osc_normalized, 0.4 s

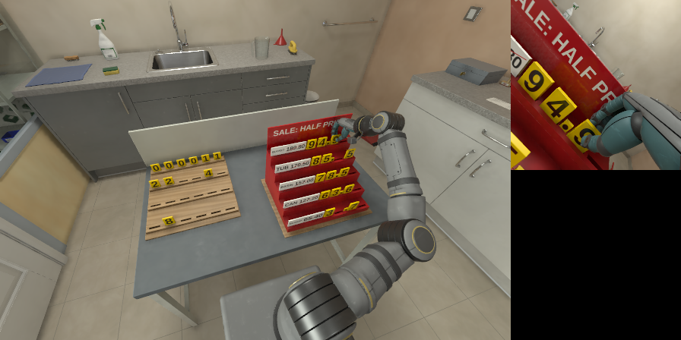R 540 -345 224, 28 1 -96, 96 6 28, 10, tips 13 29 105, 18 51 105, 4 50 106. Base. Head -17 46. Camera 17 135 698, 67 -20 -72, -28 -96 0

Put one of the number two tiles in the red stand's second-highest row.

[-0.027, 0.038, 0.133, 0.000, 0.000, 0.000, 0.60, 0.000, -0.008, 0.000, 0.000, 0.006, 0.000, 0.000, 0.009, 0.000, 0.000, 0.000, 0.000, 0.000, 0.000]
